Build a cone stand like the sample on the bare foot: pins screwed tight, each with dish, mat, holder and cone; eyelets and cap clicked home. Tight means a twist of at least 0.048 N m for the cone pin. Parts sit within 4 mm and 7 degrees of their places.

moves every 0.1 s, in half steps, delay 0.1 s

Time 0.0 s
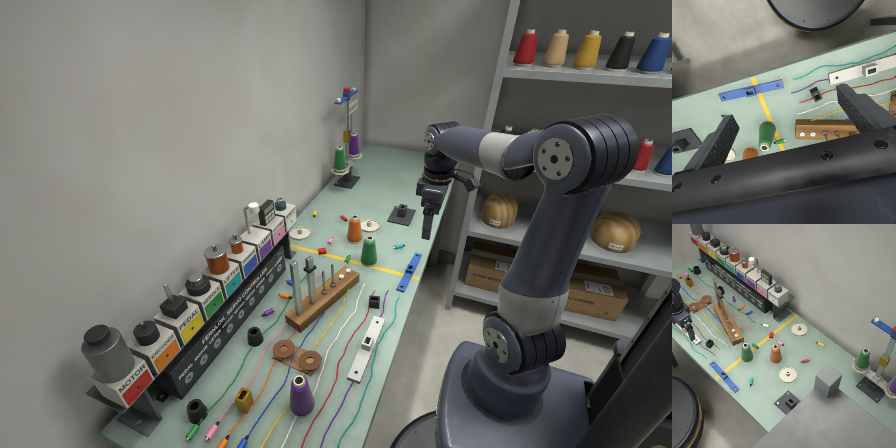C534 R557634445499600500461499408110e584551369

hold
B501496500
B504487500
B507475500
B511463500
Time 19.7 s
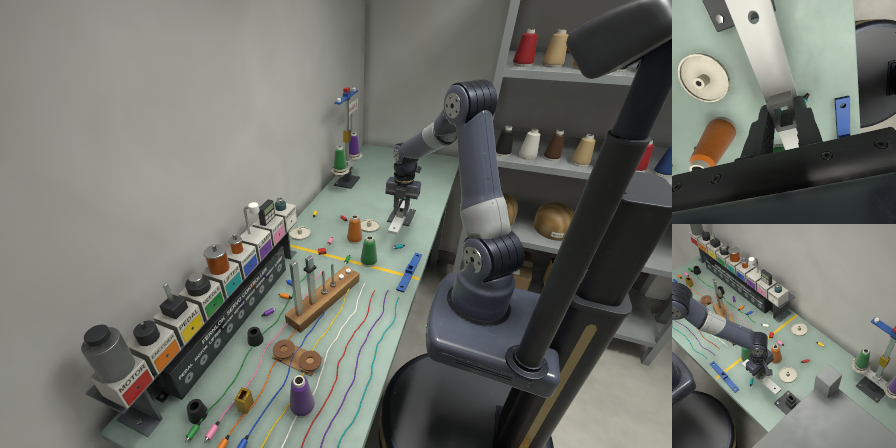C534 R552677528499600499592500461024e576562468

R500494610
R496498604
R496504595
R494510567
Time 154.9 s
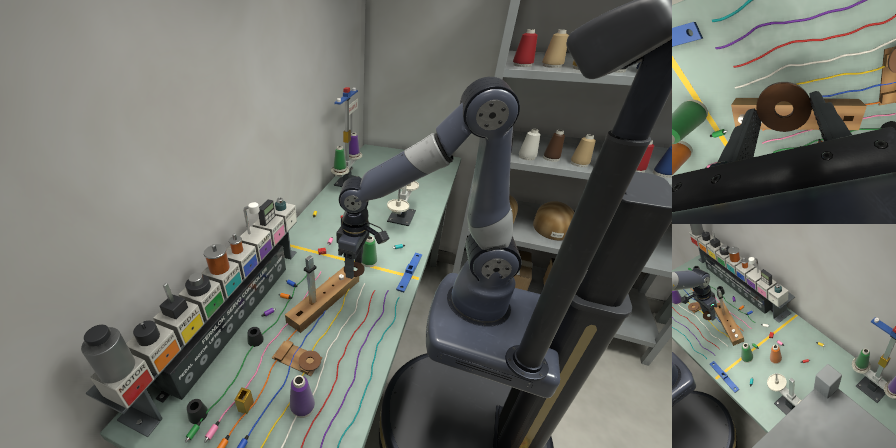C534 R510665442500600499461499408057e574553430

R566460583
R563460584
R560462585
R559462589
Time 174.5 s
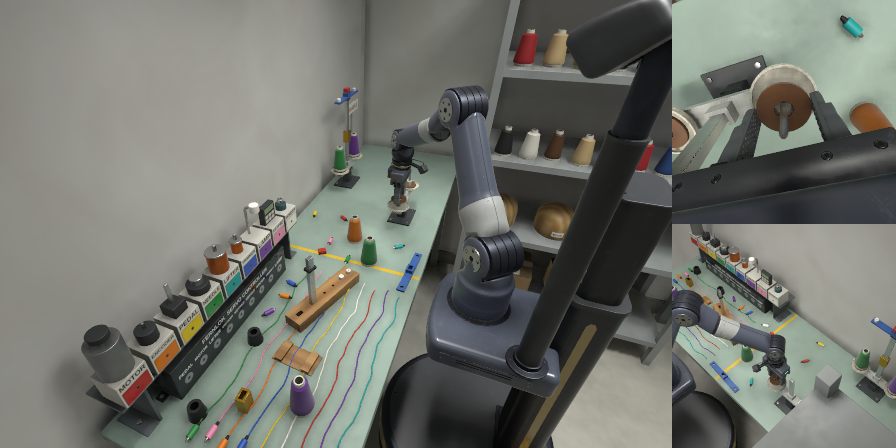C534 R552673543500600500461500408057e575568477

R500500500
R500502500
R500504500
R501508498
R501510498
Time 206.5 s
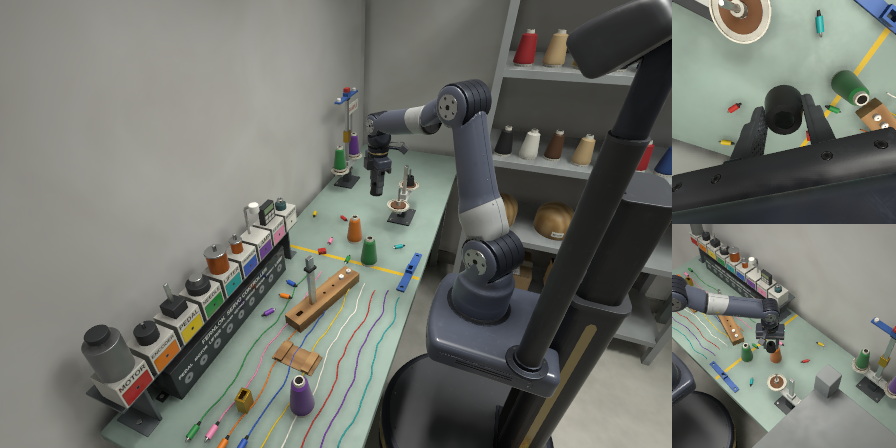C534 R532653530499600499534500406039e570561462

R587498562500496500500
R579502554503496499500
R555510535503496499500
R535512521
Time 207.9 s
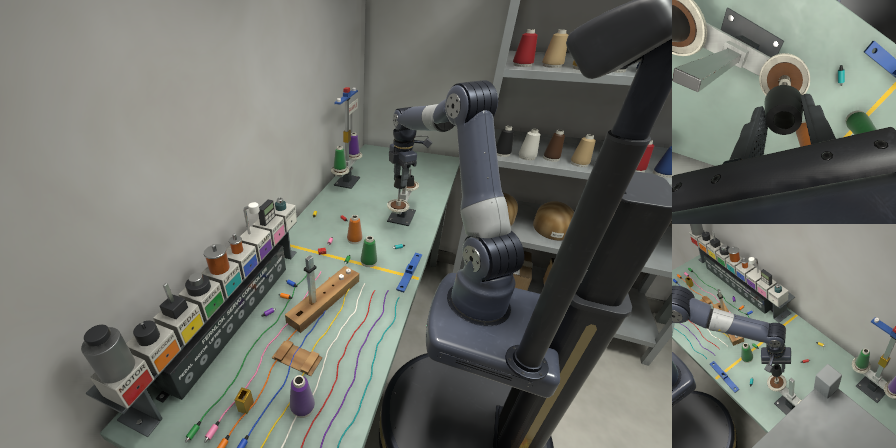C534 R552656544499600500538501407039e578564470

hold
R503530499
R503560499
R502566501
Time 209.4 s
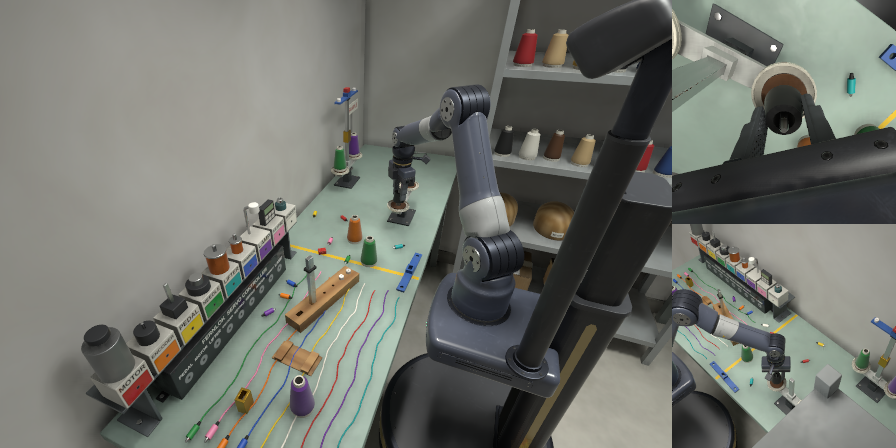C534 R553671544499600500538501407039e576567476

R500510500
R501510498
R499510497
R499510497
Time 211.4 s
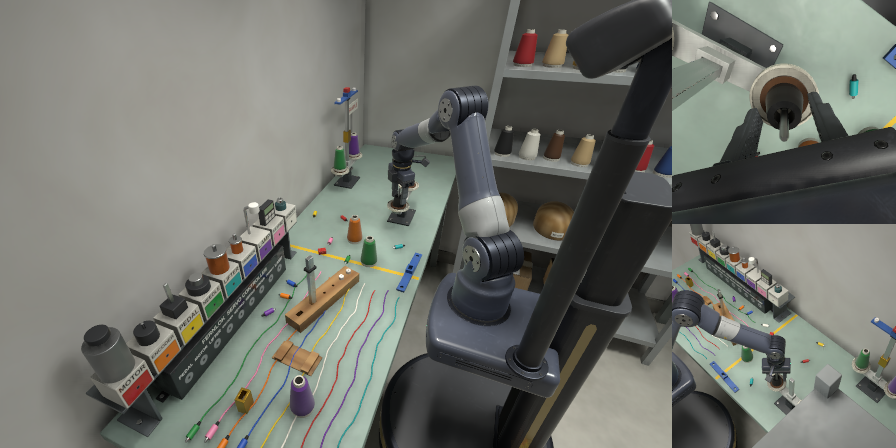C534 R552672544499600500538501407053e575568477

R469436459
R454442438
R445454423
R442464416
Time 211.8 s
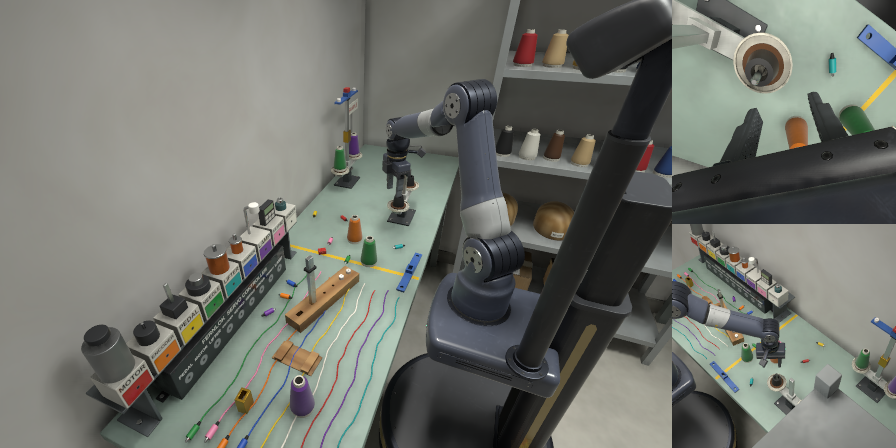C534 R545659533499600501538501407053e575562467

R439470410
R440478409
R442482405
R443484406
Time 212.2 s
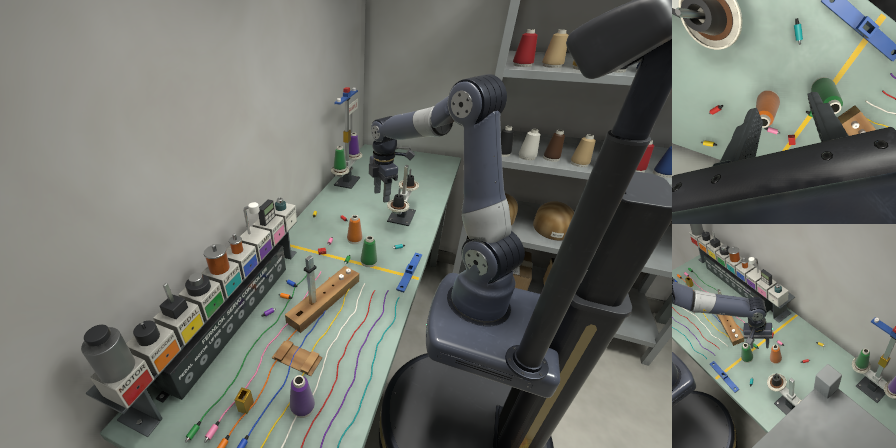C534 R532654514500600501538501407053e575557454

R445486406497500501511
R448490405
R448492401
R449496403
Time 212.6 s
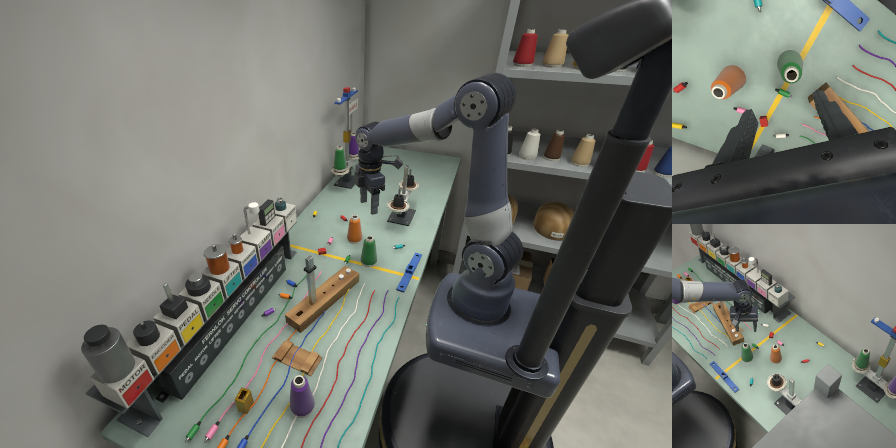C534 R520651493500600500538500407064e575554443

R451498404
R451500402
R453500403
R454502401
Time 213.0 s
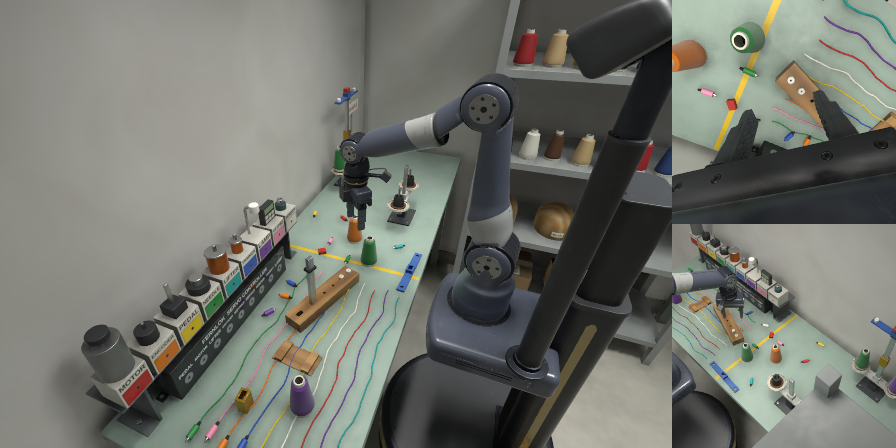C534 R509651471500600500538500407064e575553436

R455504399
R457508398
R458510396
R459510399
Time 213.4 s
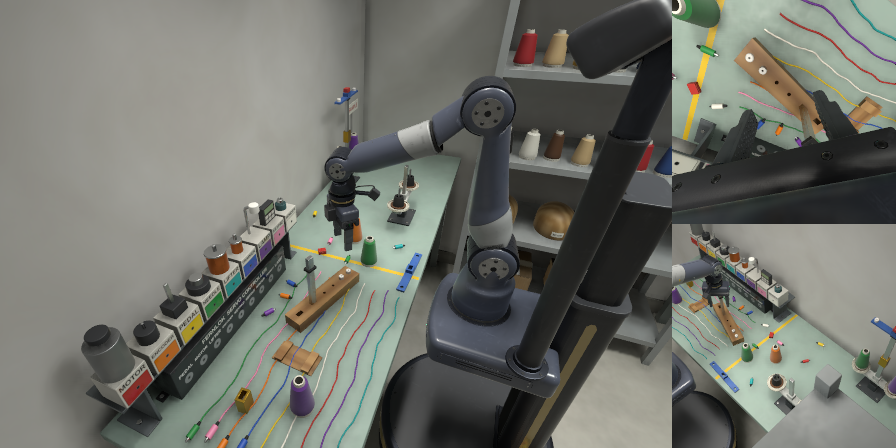C534 R500652449500600500538500407064e572553432

R461512400
R464514399
R464516397
R466518398
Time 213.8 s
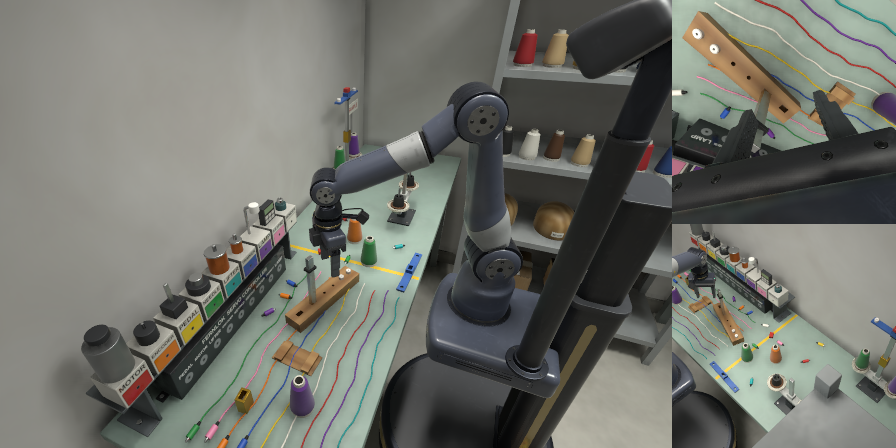C534 R491655424500600500538500407064e564555426

R466520398
R469522397
R471524395
R473526398
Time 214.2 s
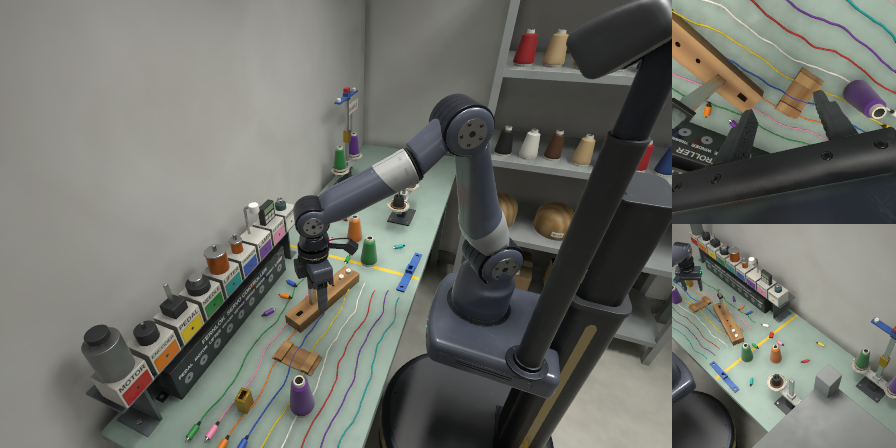C534 R485659404500600500538500407064e557558420

R473528396
R477532398
R480534401
R484538407
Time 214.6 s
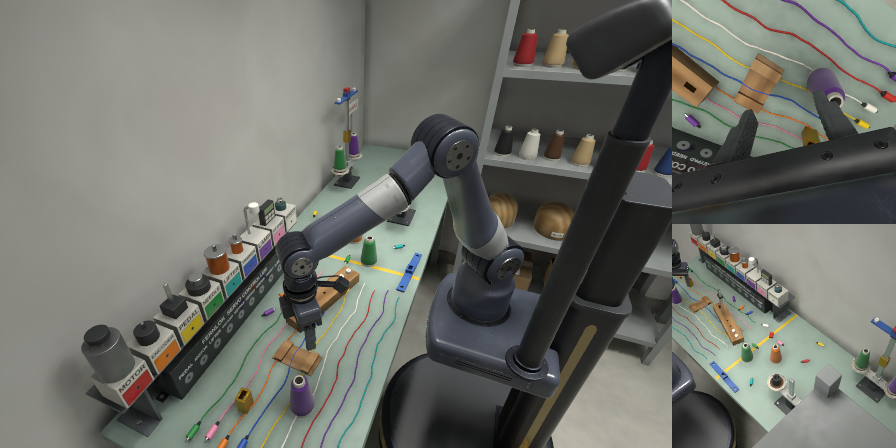C534 R479666381500600500538500407064e548564410

R488540417
R493534443
R497526466
R501514487
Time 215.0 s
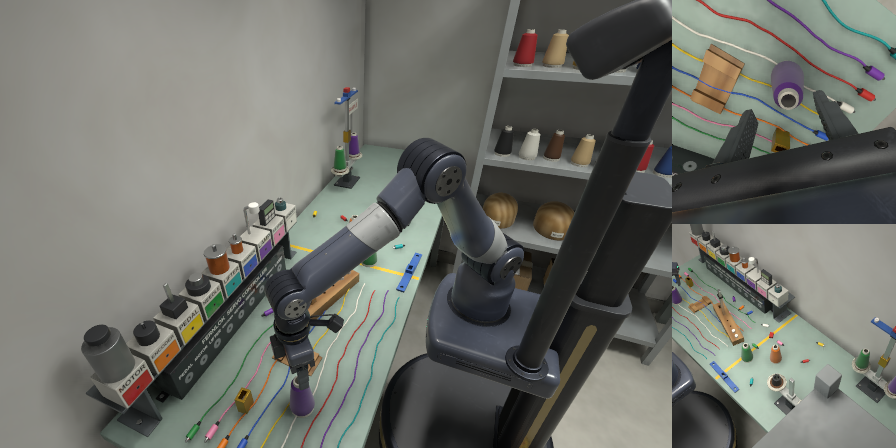C534 R477675365500600500538500407064e540572399

hold
R501498503
hold
hold
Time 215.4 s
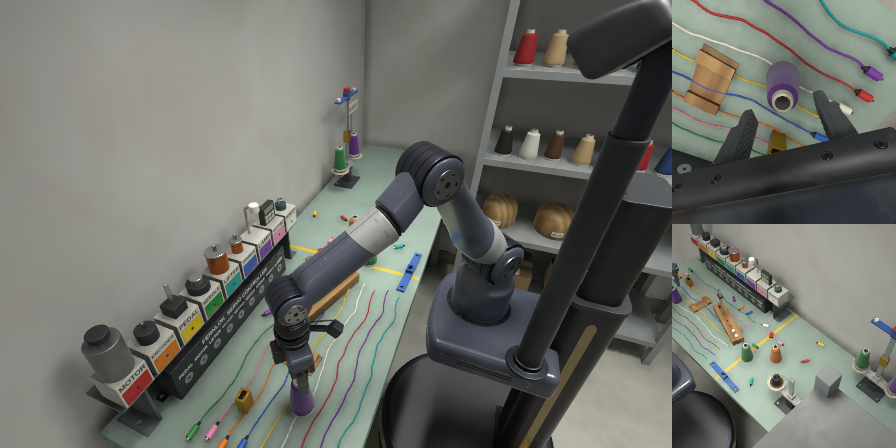C534 R477675365500600499538499407064e540573399

hold
R501498503
hold
R501498503
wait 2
R502516501
R502536501
R504548502
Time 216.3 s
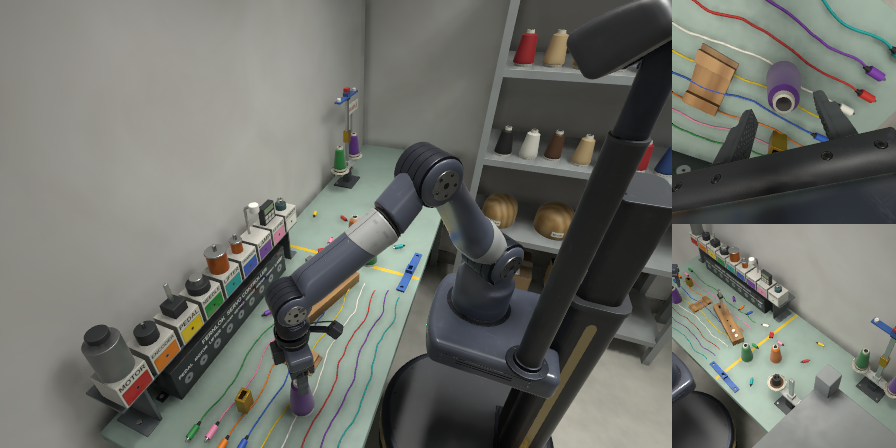C534 R476678365500600499538499407064e540573399

R504546502
R501540503
R501528503
R502512501
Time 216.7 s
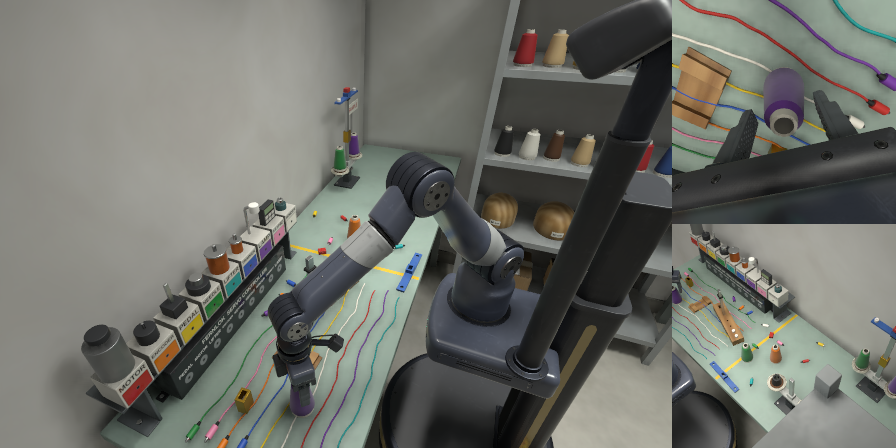C534 R477688365500600499538499407064e536577397

R502502501
hold
R502498501500500500472
R502498501
hold
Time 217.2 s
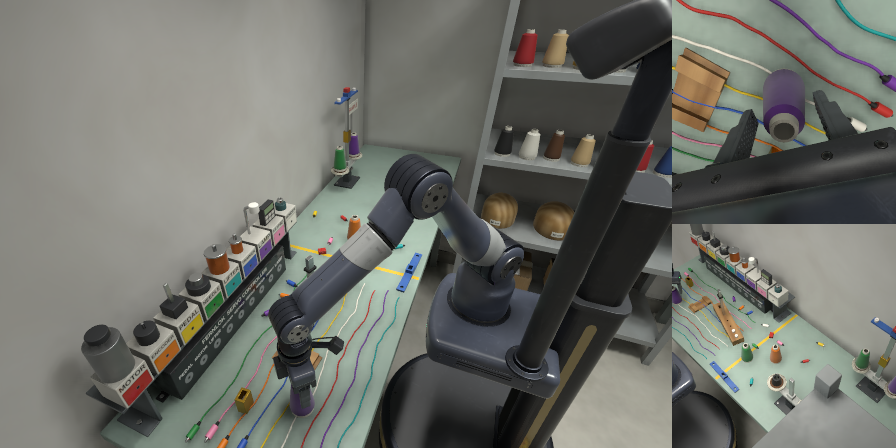C534 R477689365500600499537499407059e535578396

hold
hold
hold
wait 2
R505482513
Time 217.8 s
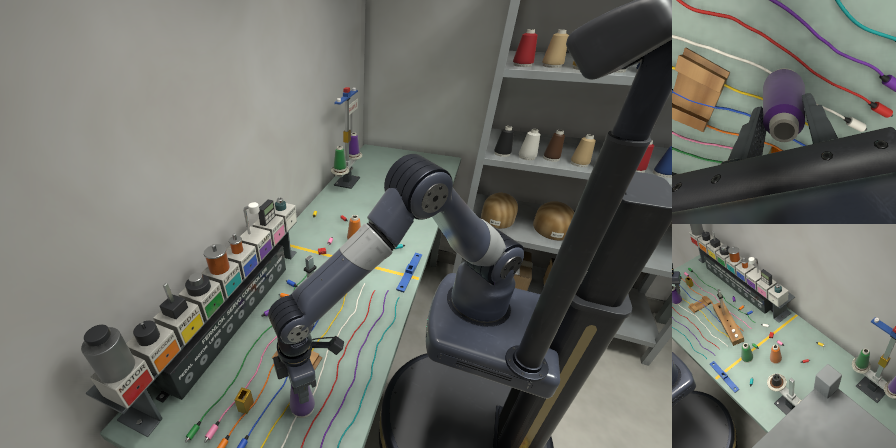C534 R477689365500600499538499407041e535578396

R513464527
R524452553
R534450576
R538450591
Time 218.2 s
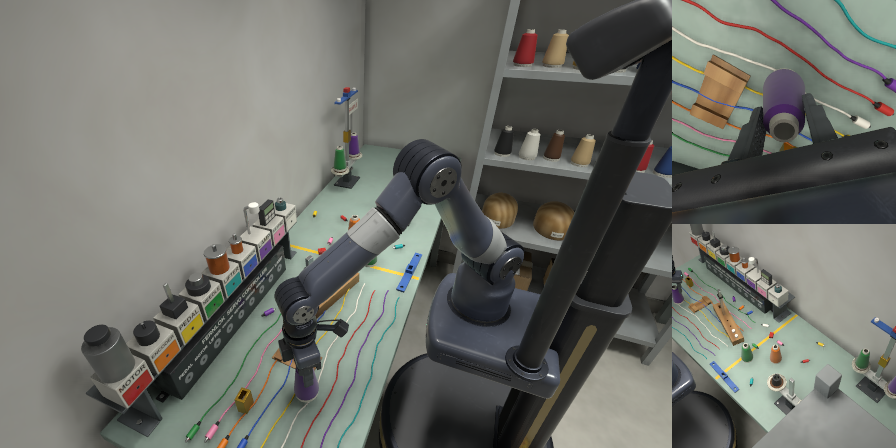C534 R480681373500600499538499407041e539572401

R540452592
R543452595
R542454597
R542454597
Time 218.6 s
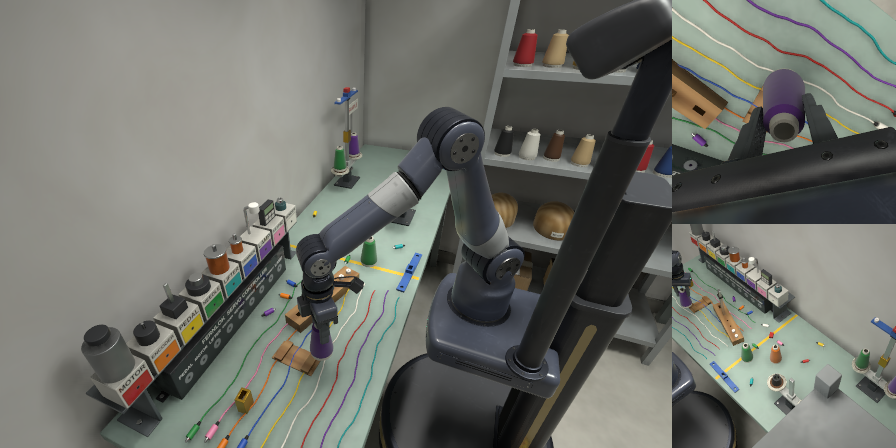C534 R490670396500600499538499407041e554560415

R542454597
R542456597
R541458596
R542456599
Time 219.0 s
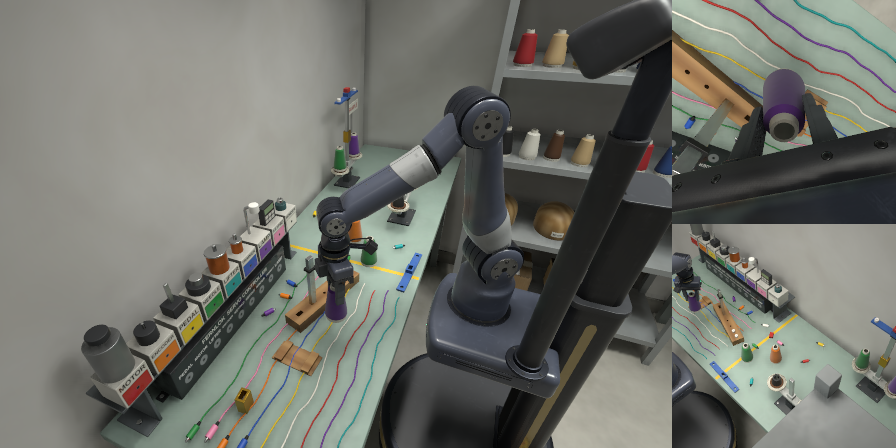C534 R499661417500600499538499407041e568554424

R541458596
R542460597
R541460596
R542458599
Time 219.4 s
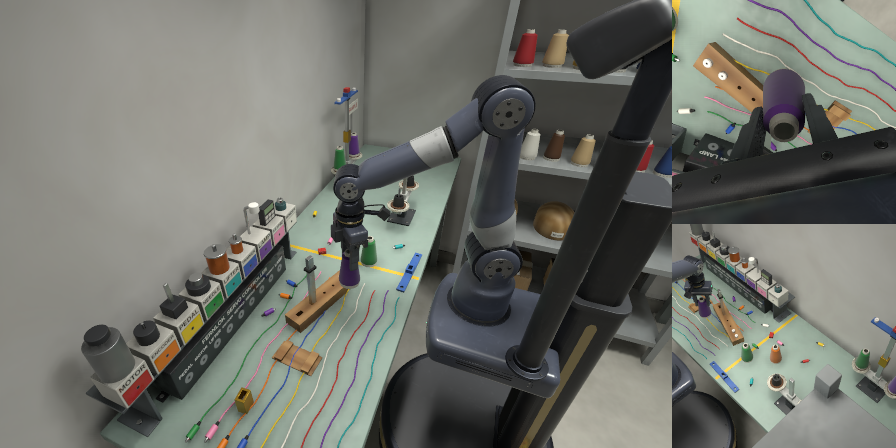C534 R506653435499600499538499407041e577552428

R542460599
R542460599
R540462598
R541462601
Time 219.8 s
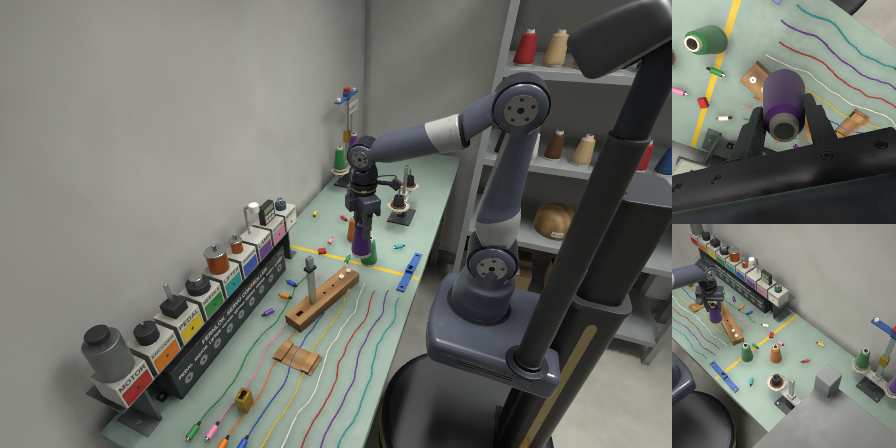C534 R515645456499600499538499407041e586551429

R542464599
R541464601
R541464601
R541466601
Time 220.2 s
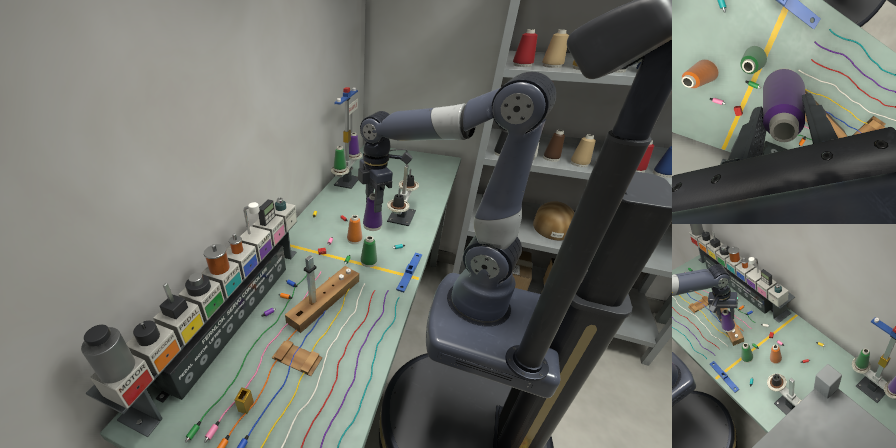C534 R524637477499600499538499407041e588551429

R541466601
R540466603
R542468604
R541472601
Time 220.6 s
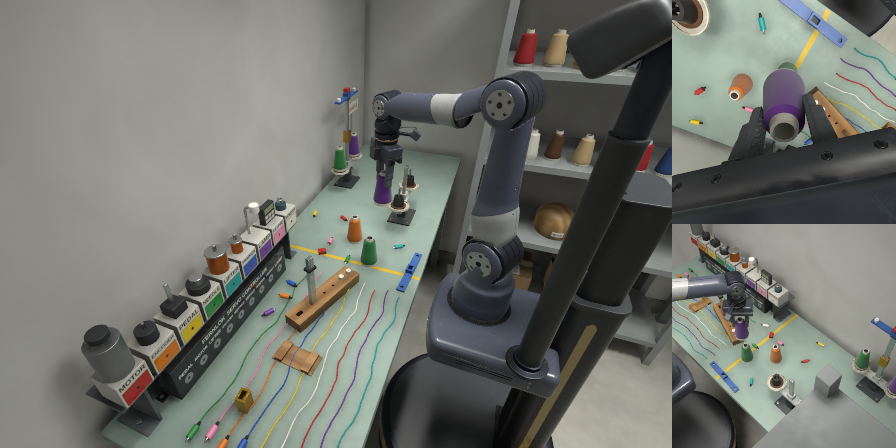C534 R533630499499600499538499407041e585552435

R543472602
R543474602
R544476604
R543478602
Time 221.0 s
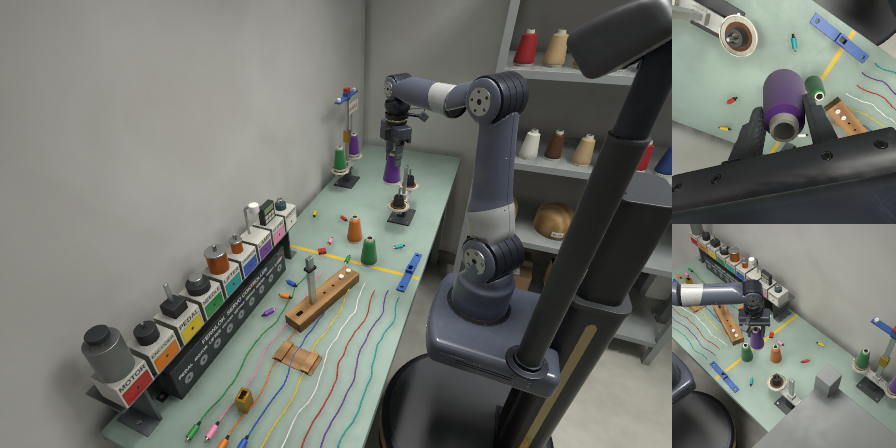C534 R542624521499600499538500407041e582554446

R543480600
R545484602
R545488602
R543494602
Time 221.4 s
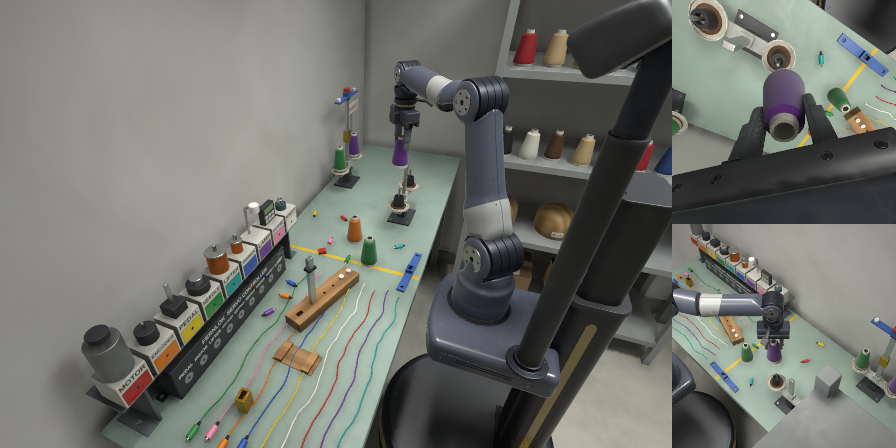C534 R553620546499600499538500408041e579561466

R543500602
R543510600
R543520600
R538536591
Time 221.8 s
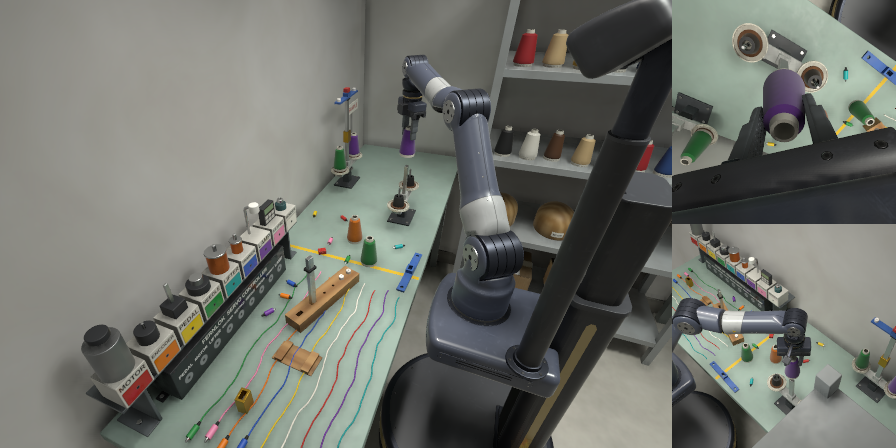C534 R561621566499600499538499408041e579571482

R536554582
R525570560
R516578539
R508562518
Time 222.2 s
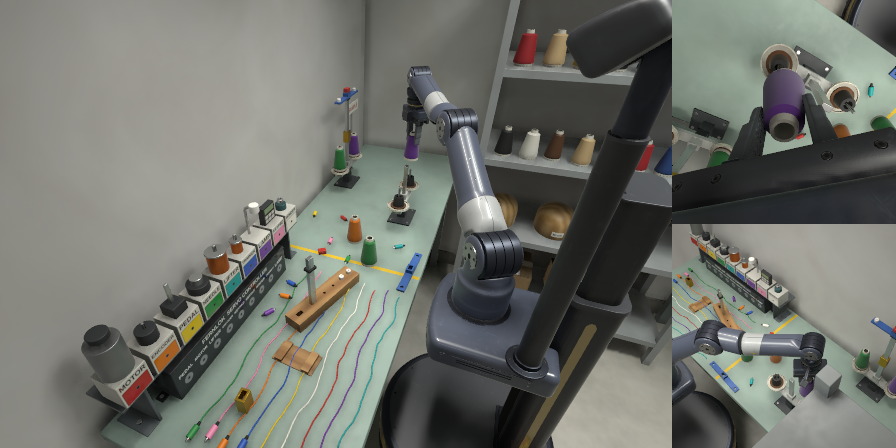C534 R567634582499600499538500408041e581588499

R505540504502500501500
R501518498
hold
hold
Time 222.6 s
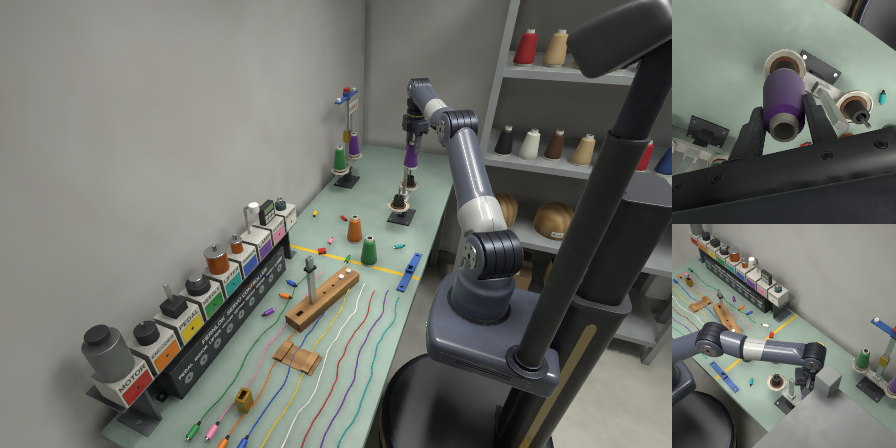C534 R568642583499600500538500408041e581590500

hold
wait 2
R500498496
R500498494
hold
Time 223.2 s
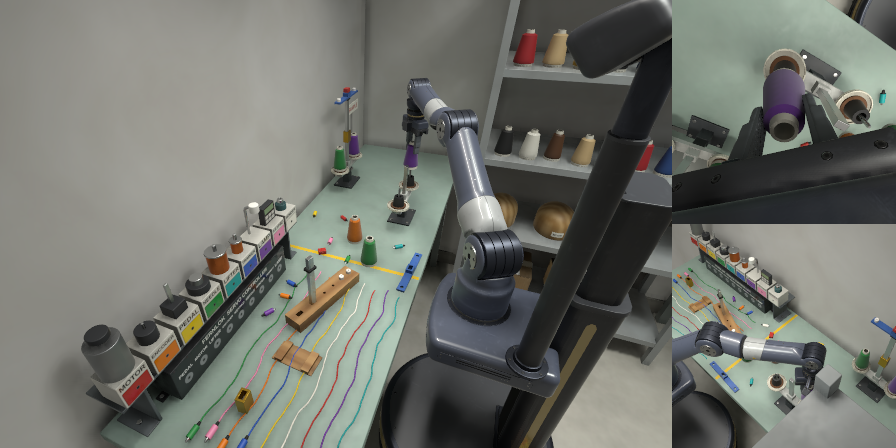C534 R568642583499600500538501408041e581589500

hold
hold
R501522498
R503546499
R503560499
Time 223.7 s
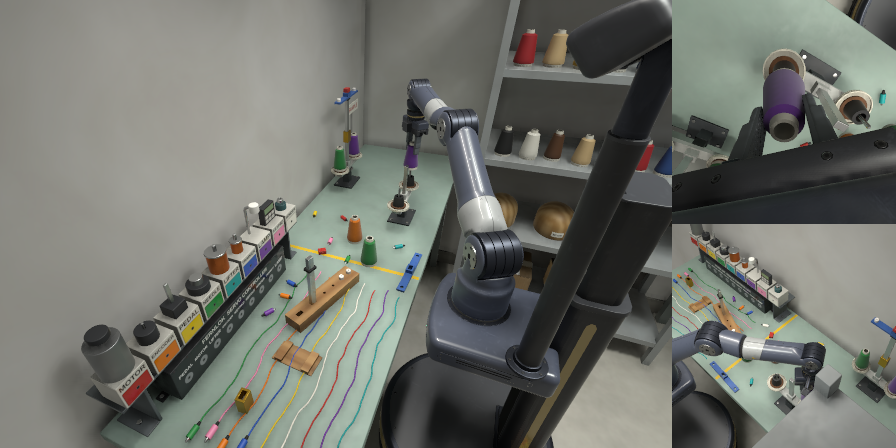C534 R568644583499600500538500408041e581589500

R501562498
R500554496
R499538497
R501524498
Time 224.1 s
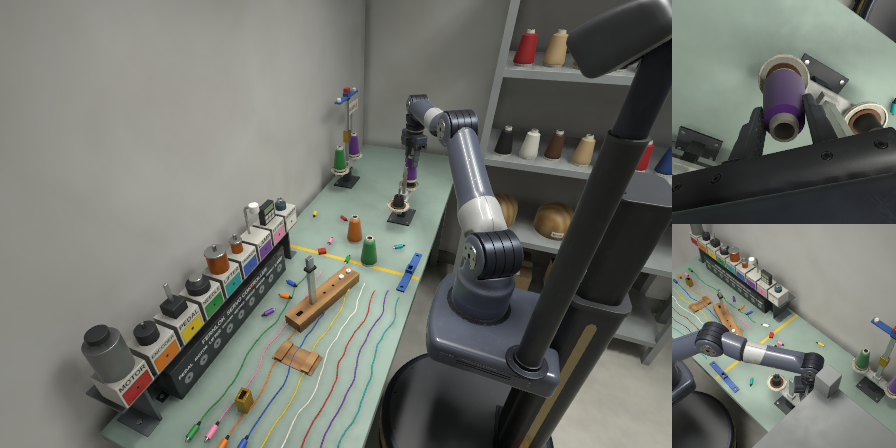C534 R568657583499600500538500407041e581589500

R501516498
R501506498
hold
R501498498
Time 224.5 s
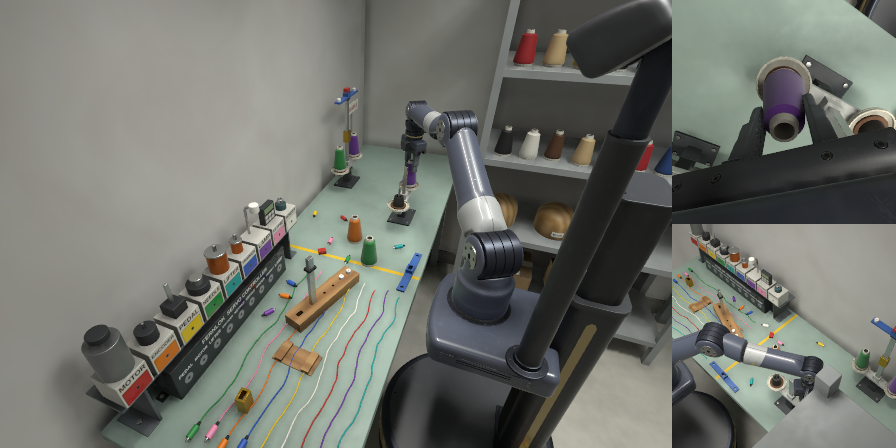C534 R568662583499600500538500407041e581590500

hold
R501498498500500500514
hold
hold
hold
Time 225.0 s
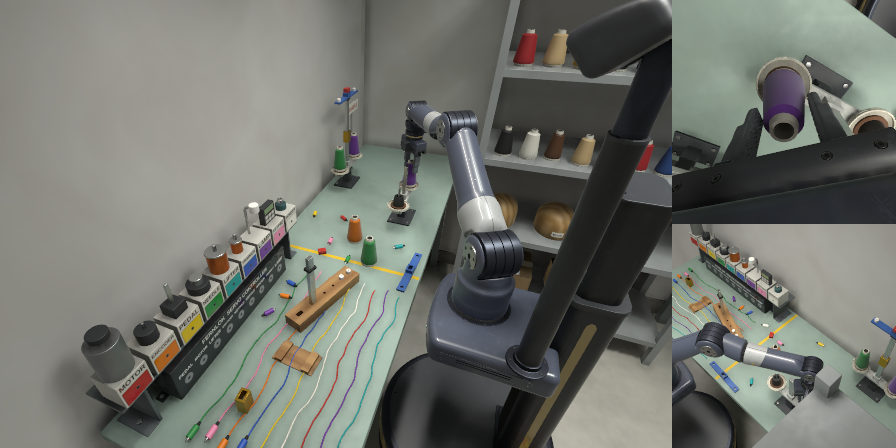C534 R568662583499600500538500407055e581590501

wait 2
R499480497
R499456497
R498436495
R495426487
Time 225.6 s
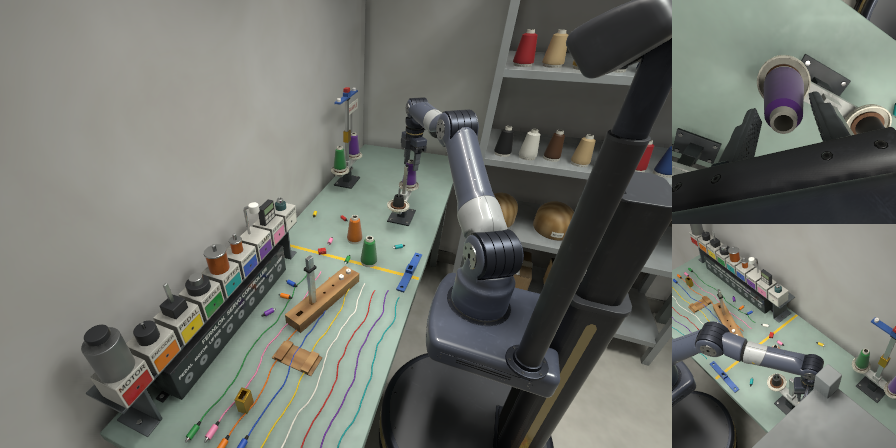C534 R568656583499600500538500407055e581589499

R480430459
R466442430
R455462408
R451482402500500500509
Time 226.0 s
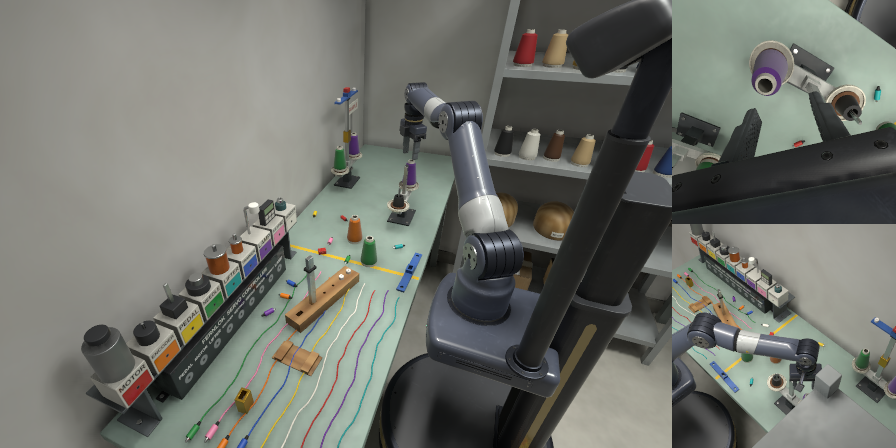C534 R564643575499600500538501408055e580580492

R448496399
R450508400
R451516402
R453522403
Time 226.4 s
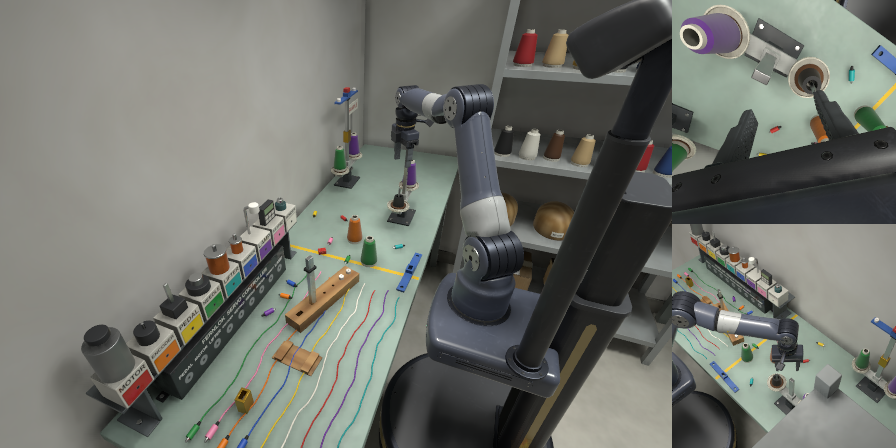C534 R553642553499600500538501407064e578566474

R451530402
R454534408
R455538410
R455544410
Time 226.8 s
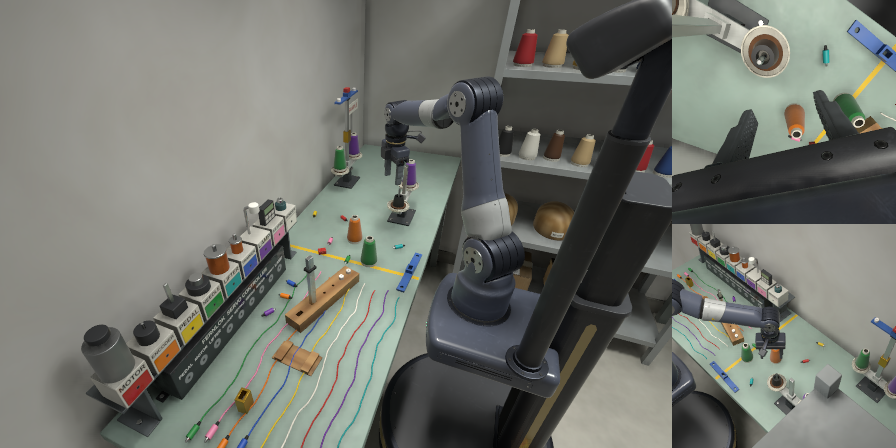C534 R543649532499600500538501407064e576559461

R455548410
R454552412
R458554414
R460556419
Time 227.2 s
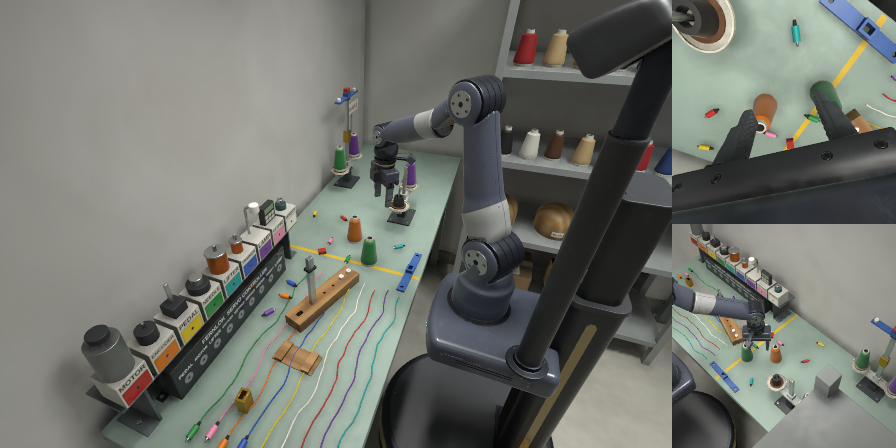C534 R533659513499600500538501407064e574557453

R462556424
R467554433498500499500
R477542452
R484528470
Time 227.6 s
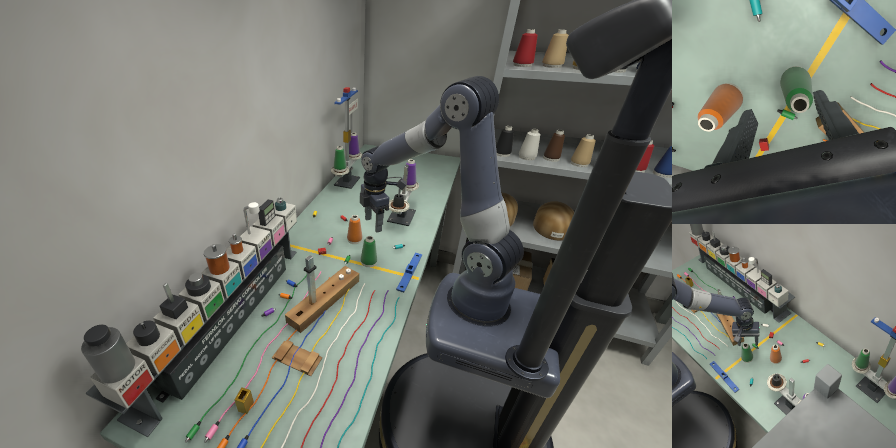C534 R525671496500600500537500407064e569557451

R493512486
hold
hold
hold
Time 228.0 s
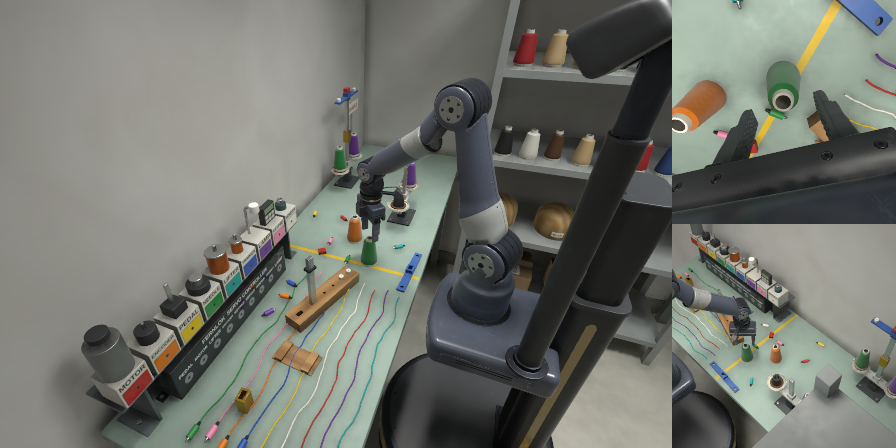C534 R523675492500600499537500407064e567558451

R500500500
hold
R501502503
hold
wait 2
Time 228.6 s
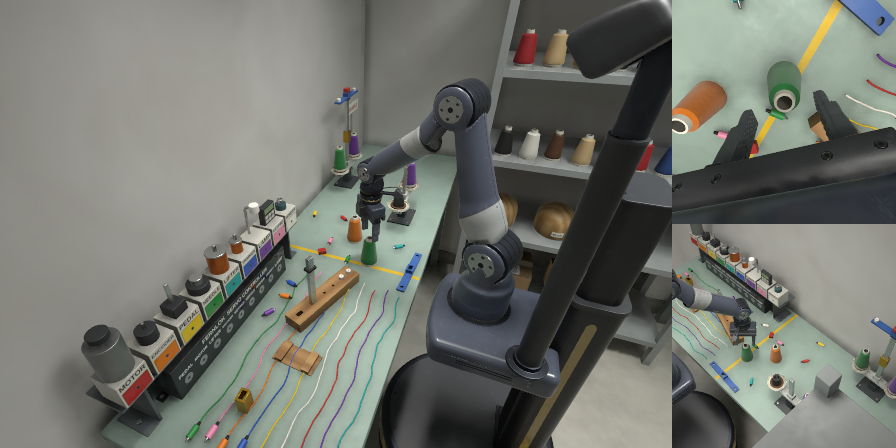C534 R523676492500600499537500407064e566558451

R501518498
R501538498
R501548498
R500546500
R500538500
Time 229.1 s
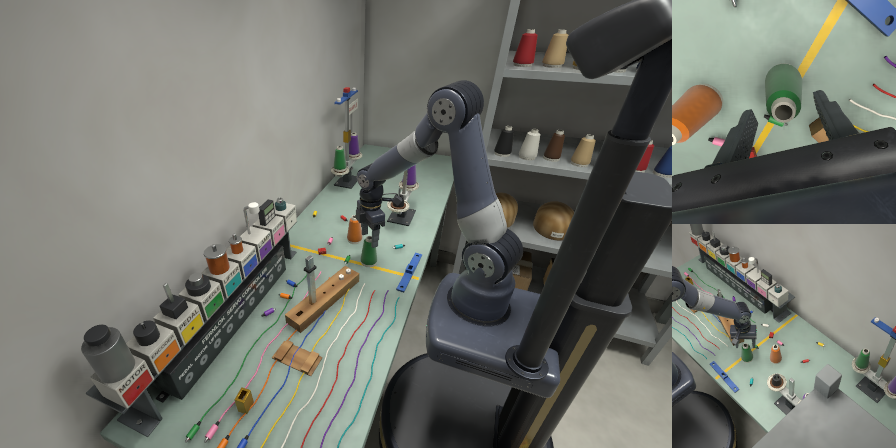C534 R523683492500600499537499407064e563560454

R502526501
R503514499
hold
hold
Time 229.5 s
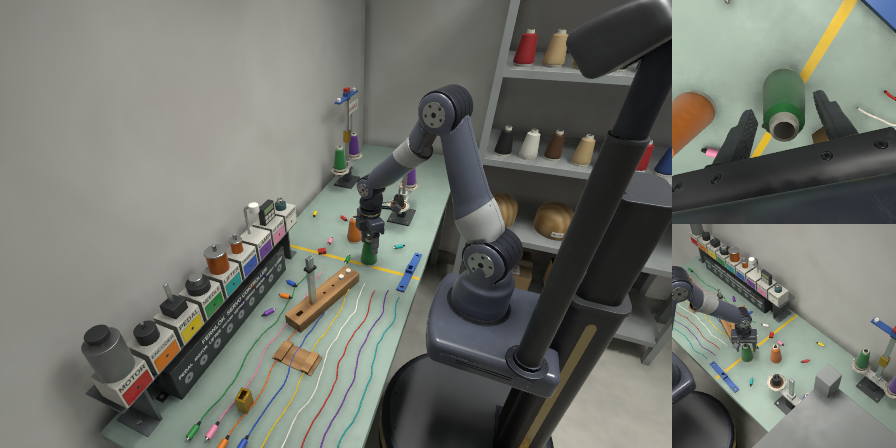C534 R523689492500600499537499407064e559563458

R500498500500500500472
hold
hold
hold
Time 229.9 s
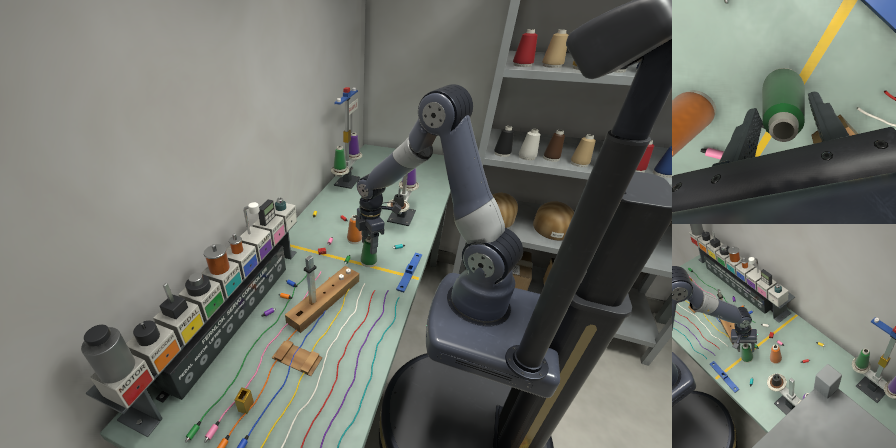C534 R522689492500600499537499407049e559563458

hold
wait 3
R502480501
R505458504
R509436515
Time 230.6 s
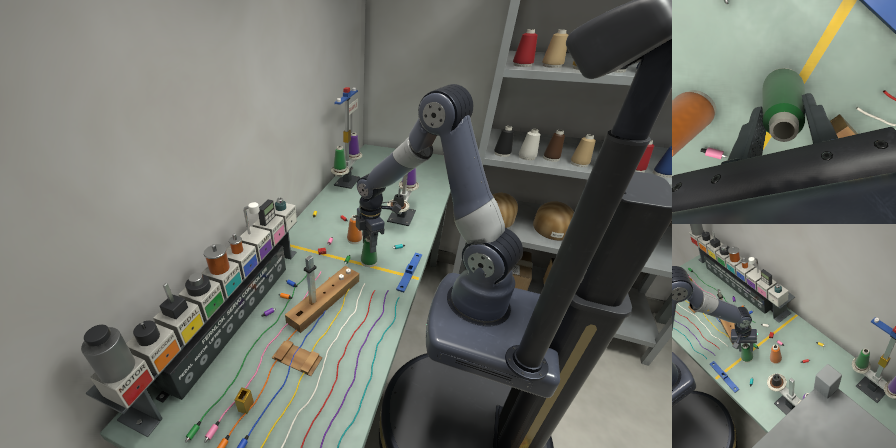C534 R523686492500600499537499407042e562561456

R515422526
R523414538
R529416546
R533418552
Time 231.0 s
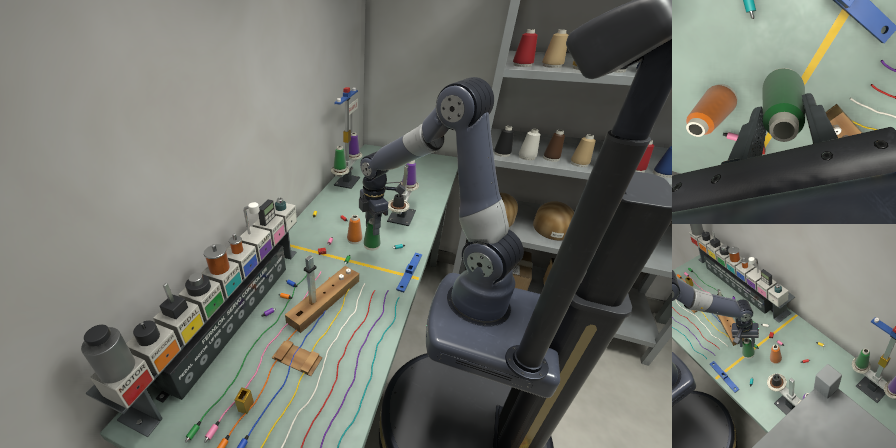C534 R526671498500600499537500407042e569558451

R535422557
R537430563
R539436568
R542444571
